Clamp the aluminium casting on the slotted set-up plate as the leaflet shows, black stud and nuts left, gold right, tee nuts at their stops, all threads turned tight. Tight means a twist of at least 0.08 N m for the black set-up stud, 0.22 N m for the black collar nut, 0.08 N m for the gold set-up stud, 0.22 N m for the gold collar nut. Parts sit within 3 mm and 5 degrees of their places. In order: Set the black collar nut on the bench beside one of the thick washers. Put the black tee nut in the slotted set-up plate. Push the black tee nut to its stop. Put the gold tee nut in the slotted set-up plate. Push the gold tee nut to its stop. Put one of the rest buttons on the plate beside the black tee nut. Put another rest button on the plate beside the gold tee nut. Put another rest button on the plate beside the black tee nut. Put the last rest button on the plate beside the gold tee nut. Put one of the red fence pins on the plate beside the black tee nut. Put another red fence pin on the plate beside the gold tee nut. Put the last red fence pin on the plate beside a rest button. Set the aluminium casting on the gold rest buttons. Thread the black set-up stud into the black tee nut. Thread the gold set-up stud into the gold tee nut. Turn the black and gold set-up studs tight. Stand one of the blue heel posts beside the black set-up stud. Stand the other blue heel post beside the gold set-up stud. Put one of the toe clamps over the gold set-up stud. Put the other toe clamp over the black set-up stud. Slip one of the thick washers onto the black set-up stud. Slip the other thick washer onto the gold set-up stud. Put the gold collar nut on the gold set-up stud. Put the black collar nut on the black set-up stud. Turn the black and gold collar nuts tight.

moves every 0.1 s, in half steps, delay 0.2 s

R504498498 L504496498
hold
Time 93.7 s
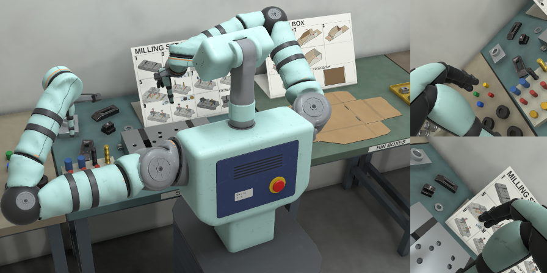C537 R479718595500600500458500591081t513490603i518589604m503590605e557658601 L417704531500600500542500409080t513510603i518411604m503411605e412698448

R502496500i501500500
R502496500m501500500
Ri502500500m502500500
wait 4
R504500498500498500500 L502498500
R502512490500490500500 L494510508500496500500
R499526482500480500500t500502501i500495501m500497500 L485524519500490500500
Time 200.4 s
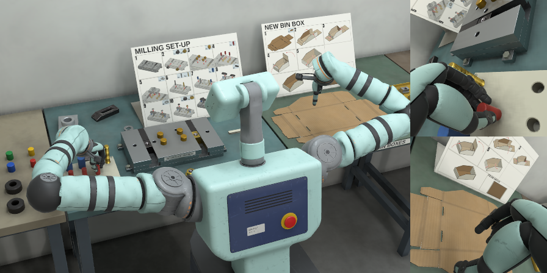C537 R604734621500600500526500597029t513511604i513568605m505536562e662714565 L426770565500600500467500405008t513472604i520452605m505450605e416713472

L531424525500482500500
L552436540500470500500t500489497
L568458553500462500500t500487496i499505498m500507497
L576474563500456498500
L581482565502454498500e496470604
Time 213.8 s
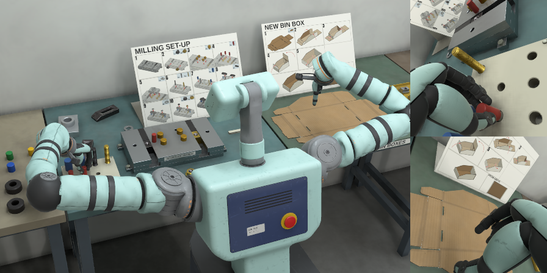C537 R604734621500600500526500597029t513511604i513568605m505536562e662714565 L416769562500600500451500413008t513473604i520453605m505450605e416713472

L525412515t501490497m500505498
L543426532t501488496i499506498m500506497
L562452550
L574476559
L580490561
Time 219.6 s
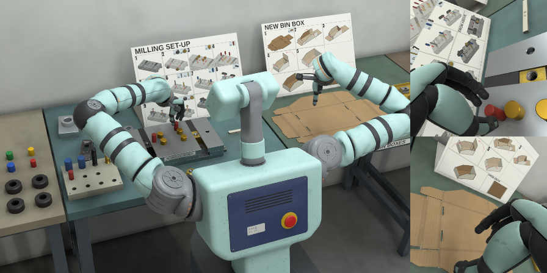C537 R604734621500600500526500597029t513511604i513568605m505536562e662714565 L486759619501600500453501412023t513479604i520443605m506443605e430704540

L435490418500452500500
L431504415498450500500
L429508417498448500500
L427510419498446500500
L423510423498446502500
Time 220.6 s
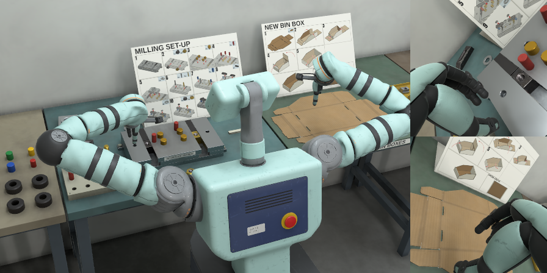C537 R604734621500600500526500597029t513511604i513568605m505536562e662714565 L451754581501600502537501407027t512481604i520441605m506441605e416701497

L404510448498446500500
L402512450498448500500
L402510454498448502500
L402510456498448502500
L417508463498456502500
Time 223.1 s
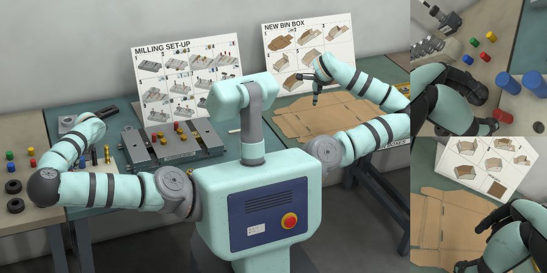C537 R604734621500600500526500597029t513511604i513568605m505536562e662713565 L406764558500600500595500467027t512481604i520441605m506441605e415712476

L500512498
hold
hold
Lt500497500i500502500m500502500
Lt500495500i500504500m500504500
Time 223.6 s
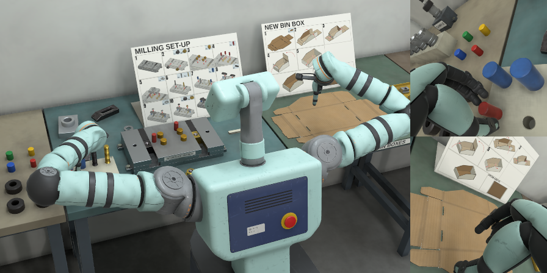C537 R604734621500600500526500597029t513511604i513568605m505536562e662713565 L406771558500600501595500467026t512481604i520441605m506441605e415712477

Lt500495500i500504500
Lt500495500i500504500m500504500
Lt500496500i500504500m500504500
Lt500496500i500504500m500504500
Lt500496500i500505500m500504500
Lt500501500i500505500m500504500
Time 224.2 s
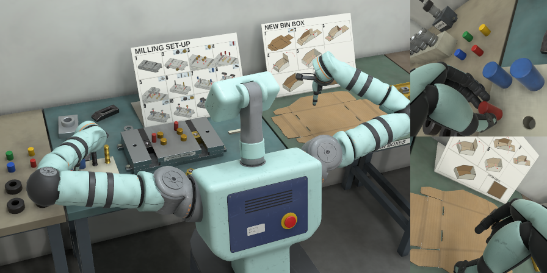C537 R604734621500600500526500597029t513511604i513568605m505536562e662713565 L406770558500600501595500467014t513474604i520447605m506447605e415712477

Li500505500m500505500
Lt501495499i499501500m500501500
L502498498t501488497i499501499m499501499
Lt502483495i499503498m499503498
Li499506497m499505497
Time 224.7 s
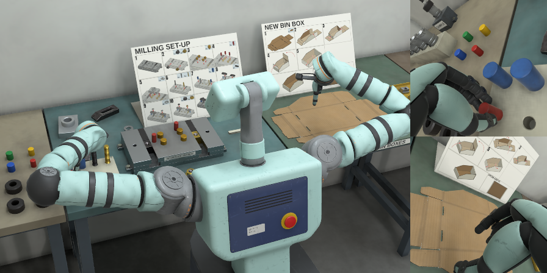C537 R604734621500600500526500597029t513511604i513568605m505536562e662713565 L406770558500600501595500467010t513474605i520451606m506451605e415712477

Lt501487496i498508497m500507497
hold
hold
L500478500
L500454500
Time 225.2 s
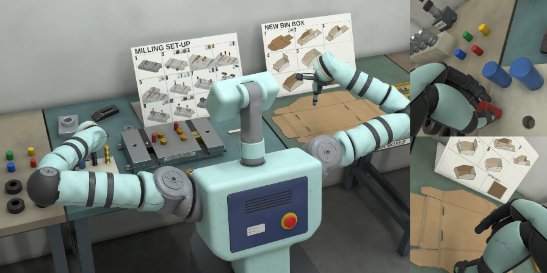C537 R604734621500600500526500597029t513511604i513568605m505536562e662713565 L406771558500600501595500467008t513471604i520450605m505451605e415712477

L502426498
L508406502
L529410521500502500500
L552430542
L568458559498504500500
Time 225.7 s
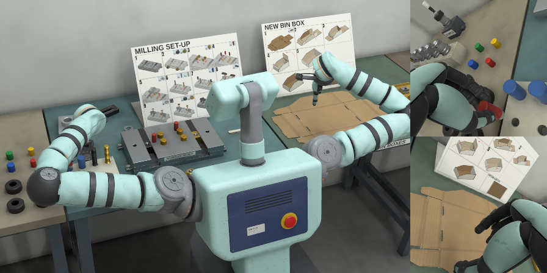C537 R604734620500600500526500597029t513511604i513568605m505536562e662713565 L407754559500600501594500467008t513471604i520450605m505450605e416711475

L579480567500506500500e503458590
L583490567500508500500
L585494567500508500500
L585496567502506500500
L583496567502506500500
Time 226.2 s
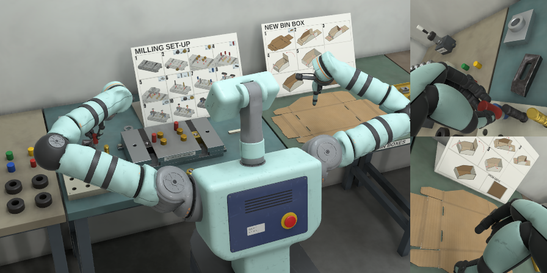C537 R604734621500600500526500597029t513511604i513568605m505536562e662713565 L427746576500600500593500462008t513471604i520450605m505450605e416702496

L583496567502506500500t500487496i499507498
L585496569502506498500
L583494569502508498500
L583496567502508500500
L581500565502506500500
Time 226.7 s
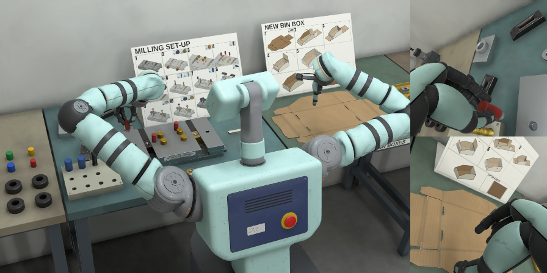C537 R604734621500600500526500597029t513511604i513568605m505536562e662713565 L450746596500600500590500457008t512471604i520450605m505450605e425693523

L576508563500506500500
L566532553500506498500
L550552542502504498500
L525552521
L506540504
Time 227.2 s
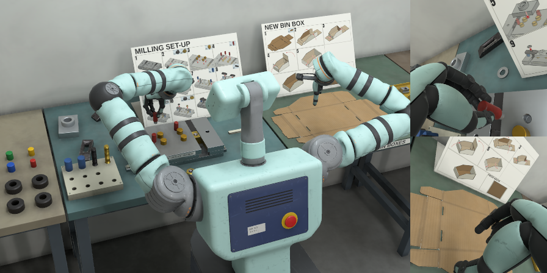C537 R605734621500600500526500597029t513511604i513568605m505536562e662713565 L470751613500600499588500452008t512471604i520450605m505450605e441692544

L498522498502502500500t501489496i499506498m500505497
L496510496t500492497i499505498m500504498
hold
hold
Lt501491498
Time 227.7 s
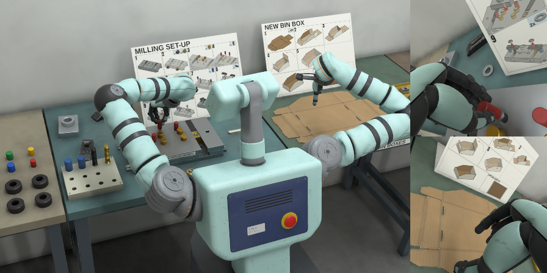C537 R604734621500600500526500597029t513511604i513568605m505536562e662714565 L472759615500600500587500452008t512471604i521451605m506450605e443697549

hold
hold
hold
hold
L498496496t502491497
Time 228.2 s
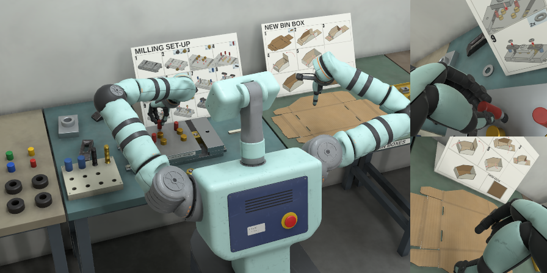C537 R604734621500600500526500597029t513511604i513568605m505536562e662714565 L472759615500600500587500452008t511472605i521451605m506450605e443697549

hold
hold
hold
L500504496
L502510494502500498500
L502512494
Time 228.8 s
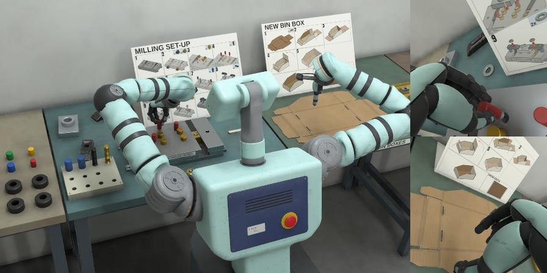C537 R604734621500600500526500597029t513511604i513568605m505536562e662714565 L472759615500600500587500452008t512471604i521451605m506450605e443697549

L500512496
L498512496
L498510496
L500504498t503491497
L500500498
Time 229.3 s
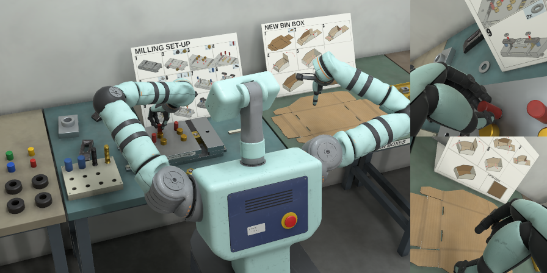C537 R604734621500600500526500597029t513511604i513568605m505536562e662714565 L472764614501600501587500452008t512471604i521451605m506450605e442699550

hold
hold
Lt501495499i499502499m500502499
Lt499500500i500501500m500500501
Lt500501500i500499500m500499500
Lt500501500i500498500m500498500
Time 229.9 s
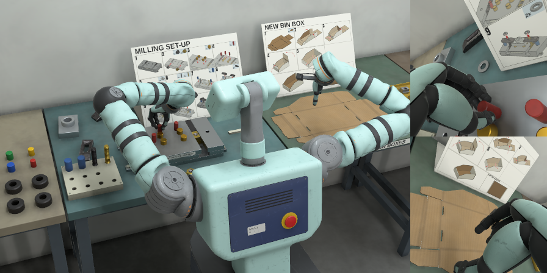C537 R605734621500600500526500597029t513511604i513568605m505536562e662714565 L472764614501600501587500452009t512472604i521450605m506450605e442699550

Lt500502500i500497500m500497500
Lt500502500i500497500m500497500
Lt501505500i500495500m500495500
Lt501504500
Li499497500
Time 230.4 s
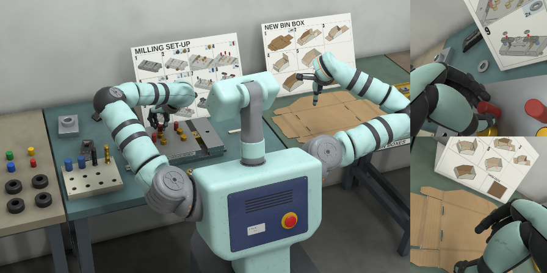C537 R604734621500600500526500597029t513511604i513568605m505536562e662714565 L472764614501600501587500452015t512475605i521447605m506447605e442700550

hold
hold
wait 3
L500486496
L500468496
L494450498
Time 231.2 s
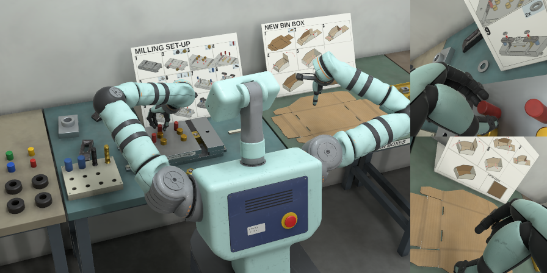C537 R604734621500600500526500597029t513511604i513568605m505536562e662714565 L472764614501600501587500452022t513478605i520443605m506443605e442699550

L484436501
L466446503t500505500i500494500m500494500
L440476506t500511500i500489500m500489500
L418504511t500516500i500484500m500484500
L404518514500500502500t500513500i500487500m500487500
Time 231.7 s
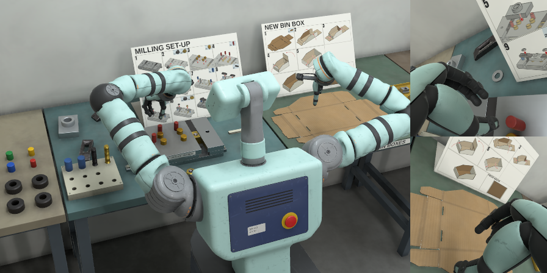C537 R605734621500600500526500597029t513511604i513568605m505536562e662714565 L467752615501600501587500451027t513481605i520440605m506440605e441695546

L400522514
L398522514t500504500
L398520514
L398520512
L398522512
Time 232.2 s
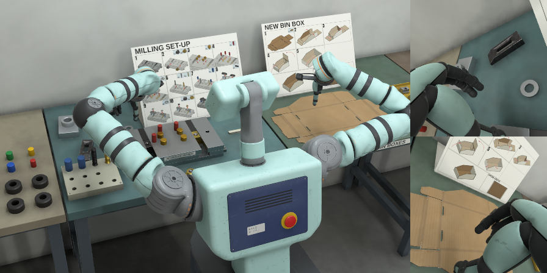C537 R604734621500600500526500597029t513511604i513568605m505536562e662714565 L441757619501600500587500451057t513496605i520425605m506425605e430703540

L400522514500500502500
L414520511
L438512508
L464504503
L486500499
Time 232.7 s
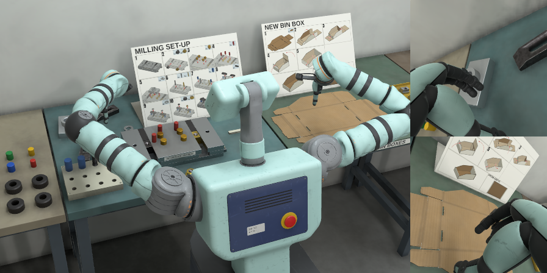C537 R604734621500600500526500597029t513511604i513568605m505536562e662714565 L415764623500600500587500452058t513496605i520425605m506425605e424712537

L498498498
hold
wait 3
L502496498
L504496498
hold
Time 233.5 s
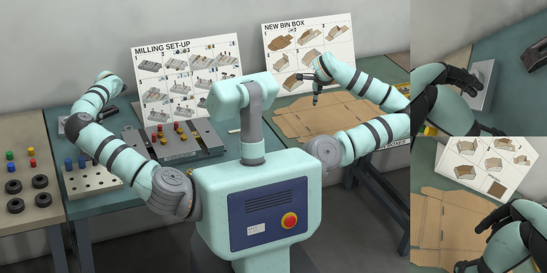C537 R604734621500600500526500597029t513511604i513568605m505536562e662714565 L412764624500600500587500452058t513496605i520425605m506425605e424713537

hold
L500498498
B501501500
B506507500
B516518500
B526529499
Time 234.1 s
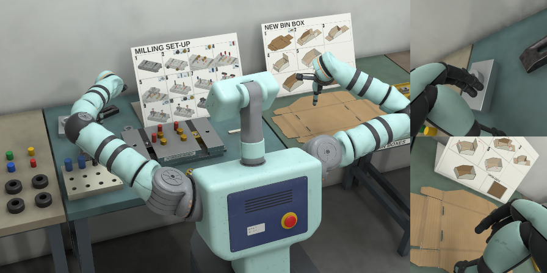C537 R604734621500600500526500597029t513511604i513568605m505536562e662714565 L413764624500600500587500452058t513496605i520425605m506425605e424713537

L486508503 B532535499
B532535499
B526530500
B517519500
hold
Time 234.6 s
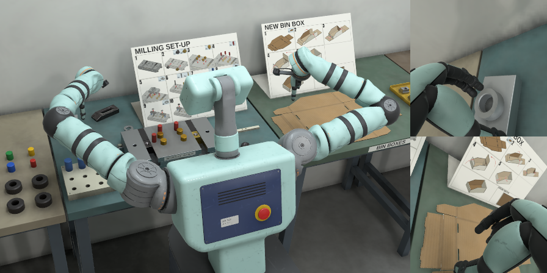C537 R584734629500600500526500597029t513511604i513568605m505536562e643713572 L393766632501600500587499451058t513496605i520425605m506425605e405714545

hold
hold
hold
hold
hold
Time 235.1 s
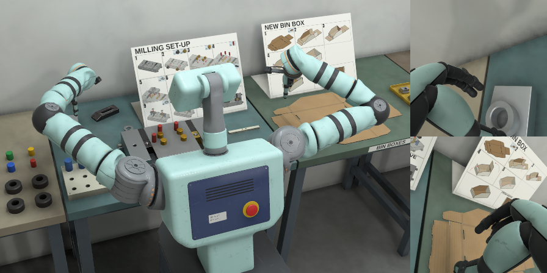C537 R581734629499600500526500597029t513511604i513568605m505536562e638714574 L389763633499600501587501451058t513496605i520425605m506425605e399713547

hold
hold
hold
hold
L498494494
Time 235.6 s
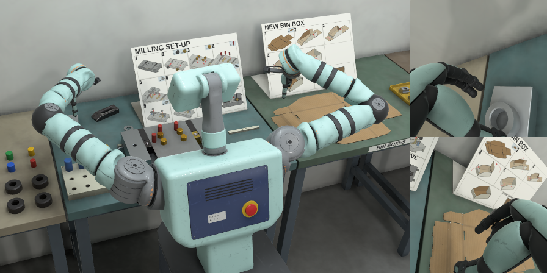C537 R580734630500600500526500597029t513511604i513568605m505536562e637714574 L388764634500600500587500451058t513496605i520425605m506425605e399713547

L500488492
L500488492
hold
hold
hold
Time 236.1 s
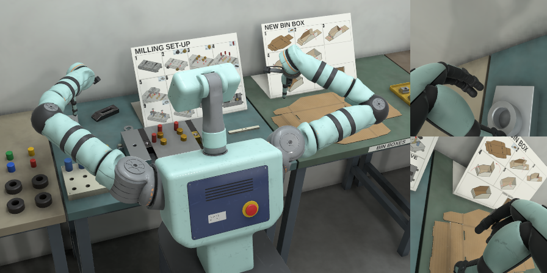C537 R580734630500600500526500597029t513511604i513568605m505536562e637714574 L388763633500600500587500451058t513496605i520425605m506425605e399713546

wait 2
L500508496
L500522496
L500534498
L500540498
L498536496
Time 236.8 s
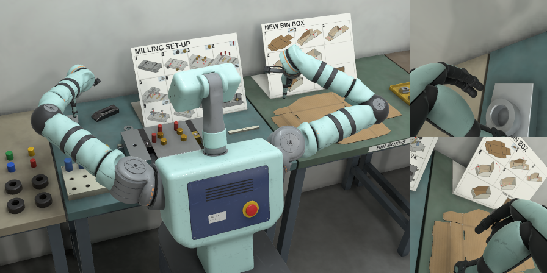C537 R580734630500600500526500597029t513511604i513568605m505536562e637714574 L388766633500600500587500451058t513496605i520425605m506425605e399714546

L500526498
L500512498
hold
hold
Lt500496500i500506500m500505500
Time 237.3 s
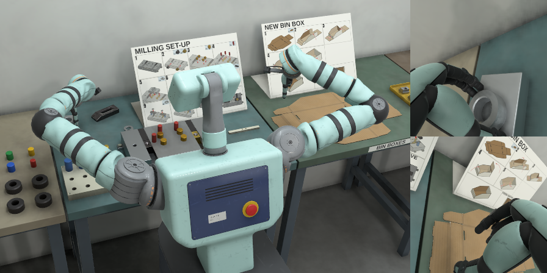C537 R580734630500600500526500597029t513511604i513568605m505536562e637714574 L388774633500600500587500451058t513496605i520425605m506425605e398718547

hold
Lt500496500m500505500
Lt500496500i500505500m500505500
Lt500496500i500505500m500505500
Lt500496500i500505500m500505500
Lt500501500i500505500m500505500
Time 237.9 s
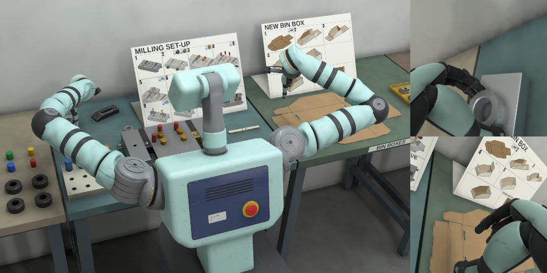C537 R580734630500600500526500597029t513511604i513568605m505536562e637714574 L388774633500600500587500451048t513492605i520432605m506431605e398718547

Lt500495500i500502500m500502500
Lt501483498i499507499m499507498
Lt502471494i499512498m499511497
Lt502469492i499514497m499513496
Lt502469491i499516496m500516495
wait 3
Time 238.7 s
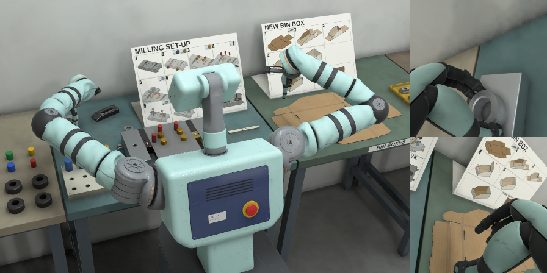C537 R580734630500600500526500597029t513511604i513568605m505536562e637714574 L388774633500600500587500451040t513488605i521436605m505435605e398718547

hold
L500478496
L504458496
L518440493500506500500
L534430489500514500500
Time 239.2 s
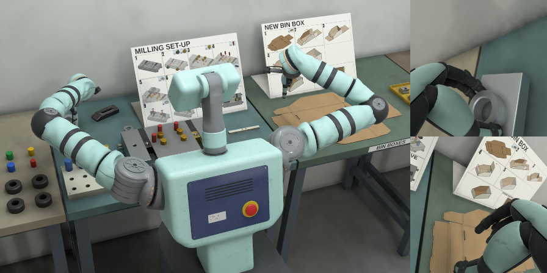C537 R580734630500600500526500597029t513511604i513568605m505536562e637714574 L388772633500600500587500451040t513489604i521436605m506435605e398717547

L553436482500522500500
L569452477500528500500
L579466477498534500500
L583472477498536498500e502484488
L587476475500536498500e500484488
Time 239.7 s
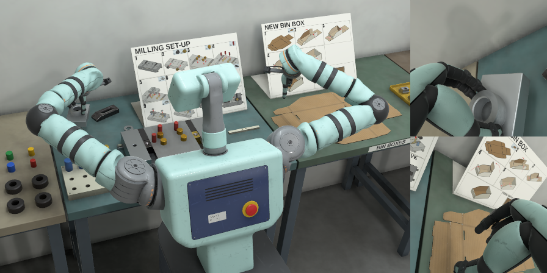C537 R580734630500600500526500597029t513511604i513568605m505536562e637714574 L401759629499600500577501436040t513489604i521436605m506435605e397710542

L587474473500536500500e500490492
L587476473500538500500e502492498
L587476475500538498500e504490500
L587474475500538498500
L587476475498536498500
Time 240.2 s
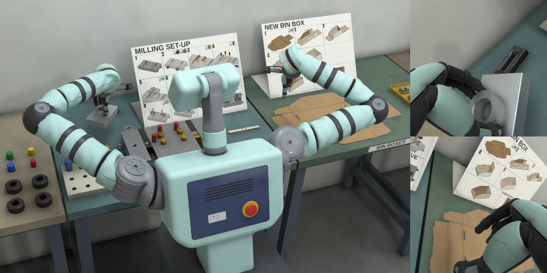C537 R580734630500600500526500597029t513511604i513568605m505536562e637714574 L424753623499600500550501414040t513489604i521436605m506435605e396707538

L587476475498536498500
L589474475500538498500
L589476475500538498500
L587476475500536500500
L587476475500536500500t504469492i497516497
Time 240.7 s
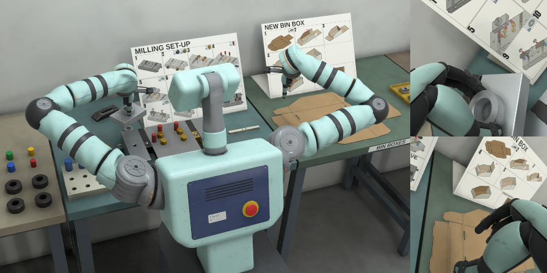C537 R580734630500600500526500597029t513511604i513568605m505536562e637714574 L448748617500600500518500402040t513489604i521436605m506435605e398704539

L587476475500538498500
L587476473500538498500
L585482473500536498500
L581498475500534498500
L573514477500532500500
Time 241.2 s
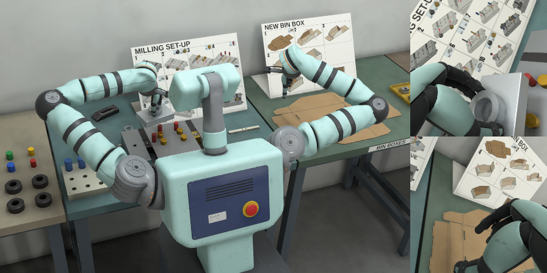C537 R580734630500600500526500597029t513511604i513568605m505536562e637714574 L472743610499600500483500402040t514489605i520436605m505436605e404701546

L545528484500520500500
L516532493500508498500t501469491
L500520496
L498508496
hold
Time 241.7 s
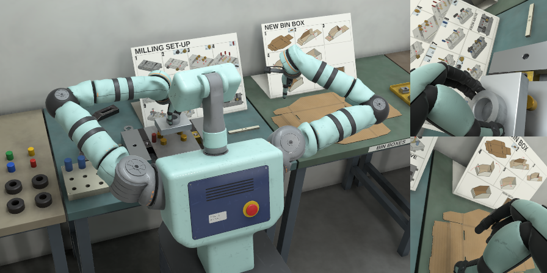C537 R580734630500600500526500597029t513511604i513568605m505536562e637714574 L484750607500600500464500407040t514489604i520436606m505436605e408704554

hold
hold
hold
hold
hold
L498494496t500469491
